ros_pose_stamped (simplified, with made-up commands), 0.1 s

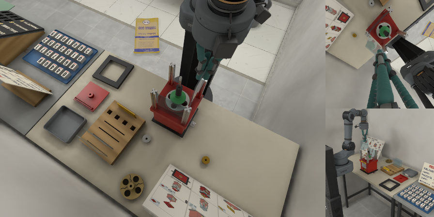R 459 141 361, 0 0 -100, 0 -100 0, 7. Base. Camera 755 191 754, -35 -21 -91, -50 86 -1
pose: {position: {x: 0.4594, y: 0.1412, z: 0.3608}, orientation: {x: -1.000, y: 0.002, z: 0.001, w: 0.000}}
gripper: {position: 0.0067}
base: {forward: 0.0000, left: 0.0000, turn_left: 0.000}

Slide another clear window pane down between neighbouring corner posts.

pose: {position: {x: 0.4610, y: 0.1406, z: 0.3354}, orientation: {x: -1.000, y: 0.002, z: 0.007, w: -0.001}}
gripper: {position: 0.0000}
